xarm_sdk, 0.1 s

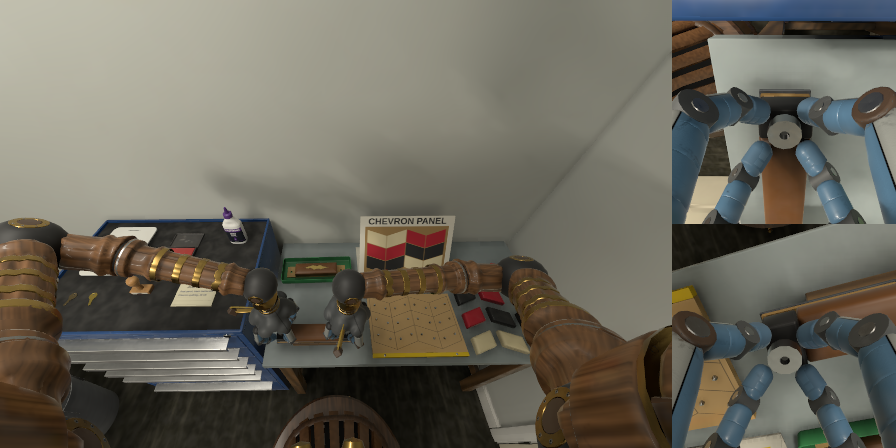R 393 -52 89, 1 -1 -100, 89 46 0, 37, tips 0 -28 178, 28 0 178, 0 28 179, -29 0 179. L 402 159 91, -1 0 -100, 73 68 -1, 39, tips 0 29 179, 29 0 179, 0 -29 179, -29 0 179. Base. Camera 116 -4 886, 68 -4 -73, -6 -100 0
right.set_servo_cartesian([392.6, -52.4, 89.1, 179.9, 0.6, 117.5])
right.set_gripper_position(162)
right.move_thumb(0.0, -28.4, 178.4)
right.move_index(28.5, -0.1, 178.5)
right.move_middle(0.1, 28.5, 178.5)
right.move_ring(-28.5, 0.3, 178.8)
left.set_servo_cartesian([401.9, 158.8, 91.1, -179.4, -0.2, 132.7])
left.set_gripper_position(169)
left.move_thumb(0.0, 29.2, 178.8)
left.move_index(29.1, -0.3, 178.7)
left.move_middle(-0.2, -29.3, 178.6)
left.move_ring(-29.1, 0.2, 178.7)
base.move(0.0, 0.0, 0.0)

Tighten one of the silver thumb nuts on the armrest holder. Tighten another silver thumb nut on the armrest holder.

right.set_servo_cartesian([392.5, -51.7, 89.6, 179.9, -0.2, 144.0])
right.set_gripper_position(166)
right.move_thumb(0.0, -29.0, 178.3)
right.move_index(28.4, -0.2, 178.6)
right.move_middle(0.1, 29.0, 178.7)
right.move_ring(-29.0, 0.4, 179.0)
left.set_servo_cartesian([401.9, 159.4, 90.4, -179.8, -0.5, 158.2])
left.move_index(28.7, -0.4, 178.7)
left.move_middle(-0.3, -28.7, 178.7)
left.move_ring(-29.2, 0.2, 178.7)
base.move(0.1, 0.0, 0.0)
